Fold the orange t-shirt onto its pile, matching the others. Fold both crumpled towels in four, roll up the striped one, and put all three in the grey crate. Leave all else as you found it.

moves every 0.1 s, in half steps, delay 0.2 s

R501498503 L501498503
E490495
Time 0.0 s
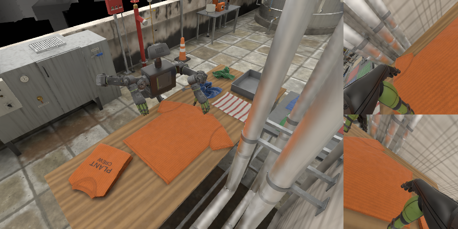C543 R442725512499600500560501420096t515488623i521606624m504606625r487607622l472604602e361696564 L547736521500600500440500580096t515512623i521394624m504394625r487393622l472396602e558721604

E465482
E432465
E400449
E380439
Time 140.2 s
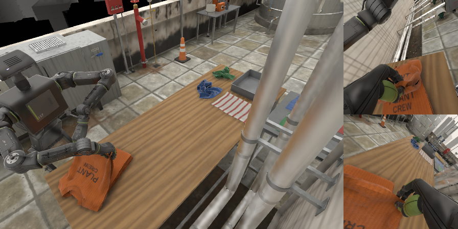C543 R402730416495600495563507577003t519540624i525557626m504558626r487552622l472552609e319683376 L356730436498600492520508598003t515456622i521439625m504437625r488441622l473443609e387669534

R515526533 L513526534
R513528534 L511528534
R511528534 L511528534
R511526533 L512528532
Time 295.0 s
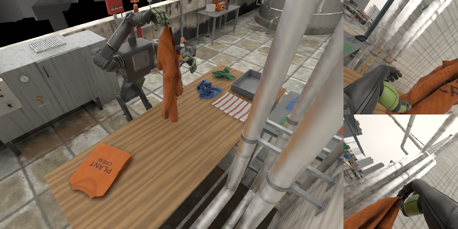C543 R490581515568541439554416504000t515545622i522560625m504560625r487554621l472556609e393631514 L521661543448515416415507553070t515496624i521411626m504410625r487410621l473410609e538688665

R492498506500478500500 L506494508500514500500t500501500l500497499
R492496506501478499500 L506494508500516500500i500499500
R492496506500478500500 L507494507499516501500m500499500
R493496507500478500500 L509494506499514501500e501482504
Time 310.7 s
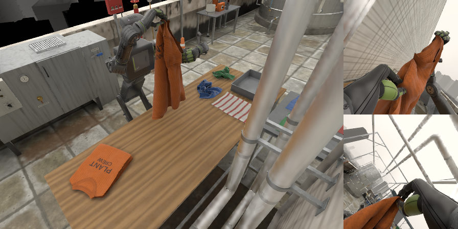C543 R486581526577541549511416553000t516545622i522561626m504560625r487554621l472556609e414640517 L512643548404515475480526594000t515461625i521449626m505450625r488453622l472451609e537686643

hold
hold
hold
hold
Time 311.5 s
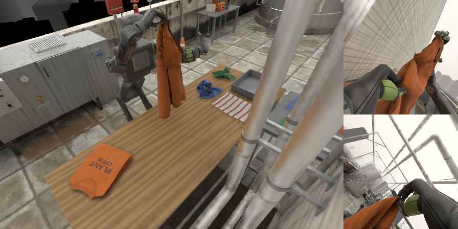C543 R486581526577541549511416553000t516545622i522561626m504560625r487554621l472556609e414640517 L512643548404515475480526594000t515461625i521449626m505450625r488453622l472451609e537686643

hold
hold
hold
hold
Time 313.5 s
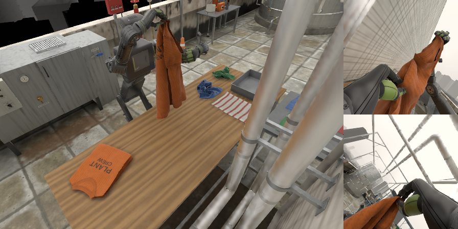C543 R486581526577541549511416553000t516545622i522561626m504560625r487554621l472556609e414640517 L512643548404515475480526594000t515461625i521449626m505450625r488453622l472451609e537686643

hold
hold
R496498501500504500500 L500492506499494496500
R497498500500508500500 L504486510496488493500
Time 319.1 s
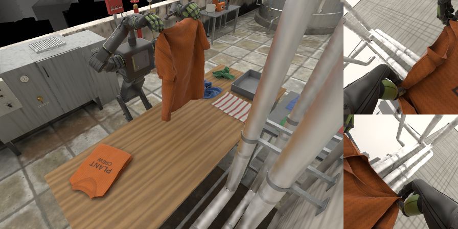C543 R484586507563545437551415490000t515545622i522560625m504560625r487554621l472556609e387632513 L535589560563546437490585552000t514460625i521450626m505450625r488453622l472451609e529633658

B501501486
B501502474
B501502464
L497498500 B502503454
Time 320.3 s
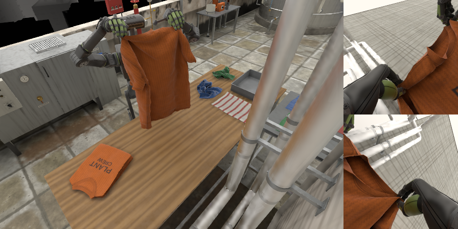C543 R436586490533545417544415471000t515545622i522560625m504560625r487554621l472556609e351632531 L504589518533546417511585552000t513460625i521450625m505450625r488453622l472451609e537633614

B503504426
B503504431
B503504437
B502504444
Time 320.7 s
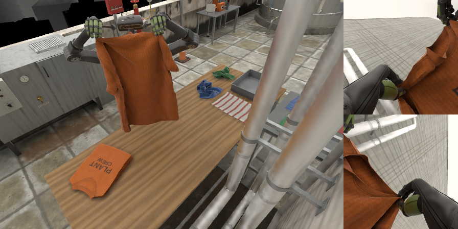C543 R402586489511545412535415461000t515545622i522560625m504560625r487554621l472556609e330632553 L475589498511546412524585547000t513460625i521450625m505450625r488453622l472451609e531633580

B502503452
B502502461
B501502471
B500501482
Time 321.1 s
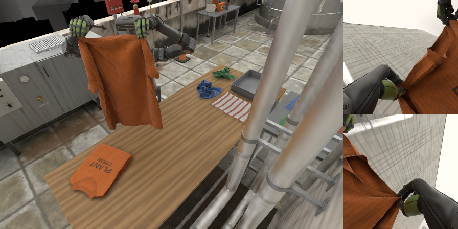C543 R383586493498545411528415456000t515545622i522560625m504560625r487554621l472556609e321632567 L457589491497546411531585543000t513460625i521450625m505450625r488453622l472451609e524633563

hold
hold
hold
hold
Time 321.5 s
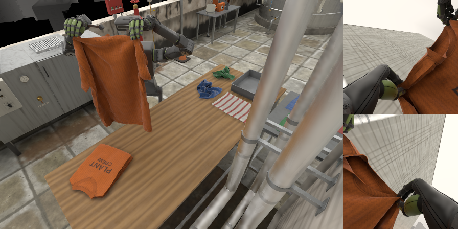C543 R379586494495545411527415455000t515545622i522560625m504560625r487554621l472556609e319632570 L453589490495546411533585542000t513460625i521451625m505450625r488453622l472451609e522633560

hold
hold
hold
hold
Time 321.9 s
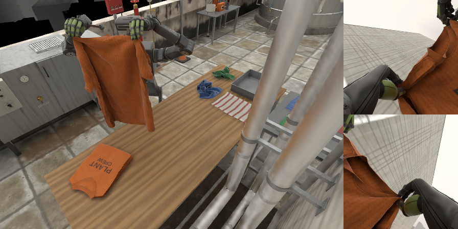C543 R379586494495545411527415455000t515545622i522560625m504560625r487554621l472556609e319632570 L453589490495546411532585542000t513460625i521451625m505450625r488453622l472451609e522633560

hold
hold
R506498502 L501498492
R512500499 L505500478500502500500
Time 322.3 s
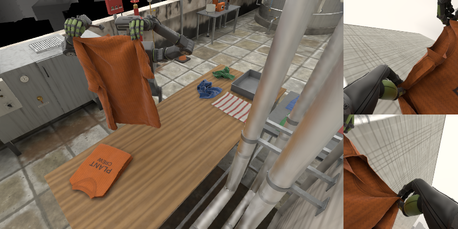C543 R379586494495545411527415455000t515545622i522560625m504560625r487554621l472556609e319632570 L453589490495546411532585542000t513460625i521451625m505450625r488453622l472451609e522633560

R520504495500502500500 L506504464500504500500
R526506492 L507504453
R528506492 L509504449498504500500
R528504494500502500500 L509504449498506500500
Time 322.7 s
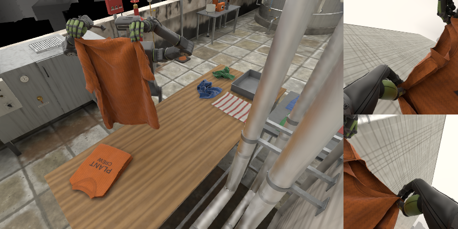C543 R383587492494545411527415455000t515545622i522560625m504560625r487554621l472556609e322632568 L454589482493546411533585542000t513460625i521451625m505450625r488453622l472451609e521635558

R526504494 L507502451
R528504496 L505502452500504500500
R526506494500502500500 L505502452500504500500e485504487
R526506494 L507502449498504500500e485502489
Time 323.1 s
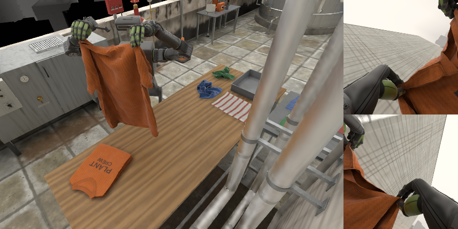C543 R389589490493545411526415455000t515545622i522560625m504560625r487554621l472556609e326631565 L456591470490546412535585540000t513460625i521451625m505450625r488453622l472451609e519637554

R526506494 L507502449498504500500
R526504494500502500500 L507504449500504502500
R526504492 L507502451498504502500
R526504494 L507502451498504500500
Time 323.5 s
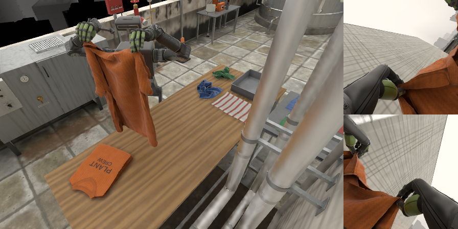C543 R395591488492545411526415454000t515545622i522560625m504560625r487554621l472556609e331630563 L457592458487546412535585539000t513460625i521451625m505450625r488453622l472451609e515638551

R526504494 L507502449498504500500
R526504494500502500500e522494493 L505502452498504500500
R526504494e522494493 L505504452500504500500
R524504496498502500500e521496491 L505502452500504500500
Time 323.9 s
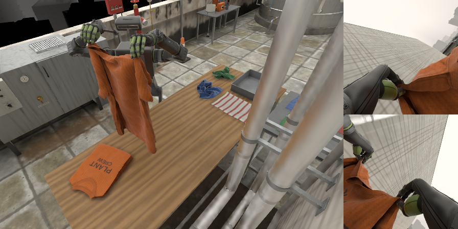C543 R401592486492546411525415454000t515545622i522560625m504560625r487554621l472556609e336629561 L459593447484545412536585537000t513460625i521451625m505449625r488453622l472451609e508638548

R524506494 L505500452498504500500
R524506492500502500500 L505500452498504500500
R520504495 L506498462
R514500499 L502502474
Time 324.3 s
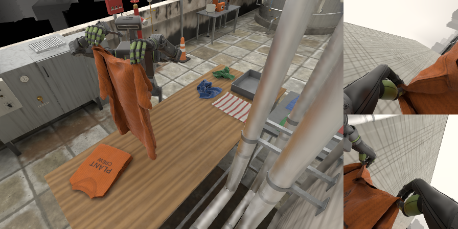C543 R407594484490545411525415454000t515545622i522560625m504560625r487554621l472556609e340628559 L461594435481545413537585536000t513460625i521451625m505449625r488453622l472451609e496637543

R506498504 L501502490498500498500
hold
hold
hold
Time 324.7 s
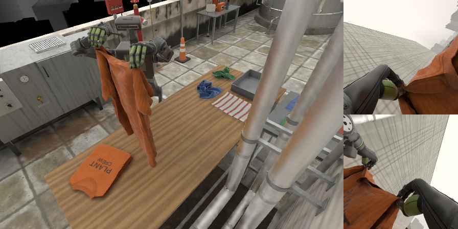C543 R409594483490545411525415454000t515545622i522560625m504560625r487554621l472556609e342628558 L461595430481545413538585536000t513460625i521451625m505449625r488453622l472451609e487635543

hold
hold
hold
E509509
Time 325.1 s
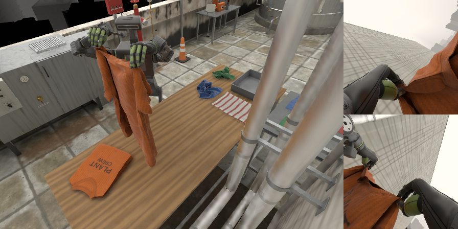C543 R409594483490545411525415454000t515545622i522560625m504560625r487554621l472556609e342628558 L461595430481545413538585536000t513460625i521451625m505449625r488453622l472451609e487635543

E530529
E551550
E557557
E543543
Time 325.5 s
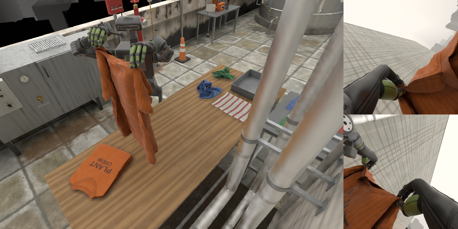C543 R409594483490545411525415454000t515545622i522560625m504560625r487554621l472556609e342628558 L461595430481545413538585536000t513460625i521451625m505449625r488453622l472451609e487635543

hold
hold
hold
hold
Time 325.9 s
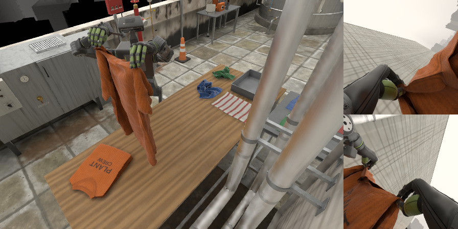C543 R409594483490545411525415454000t515545622i522560625m504560625r487554621l472556609e342628558 L461595430481545413538585536000t513460625i521451625m505449625r488453622l472451609e487635543

hold
hold
hold
hold
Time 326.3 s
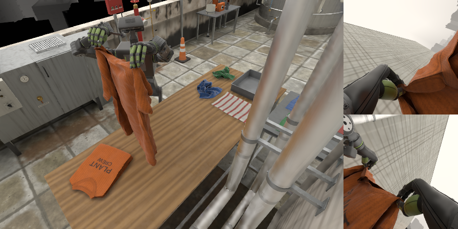C543 R409594483490545411525415454000t515545622i522560625m504560625r487554621l472556609e342628558 L461595430481545413538585536000t513460625i521451625m505449625r488453622l472451609e487635543

hold
hold
hold
hold
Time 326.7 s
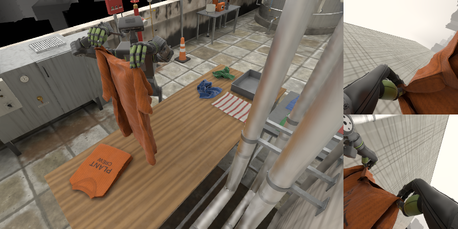C543 R409594483490545411525415454000t515545622i522560625m504560625r487554621l472556609e342628558 L461595430481545413538585536000t513460625i521451625m505449625r488453622l472451609e487635543

hold
hold
hold
hold
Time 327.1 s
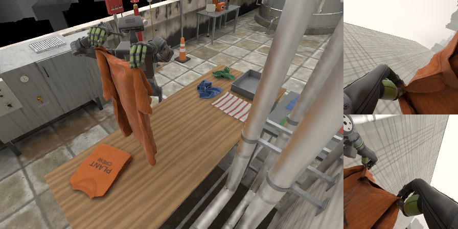C543 R409594483490545411525415454000t515545622i522560625m504560625r487554621l472556609e342628558 L461595430481545413538585536000t513460625i521451625m505449625r488453622l472451609e487635543

hold
hold
hold
hold
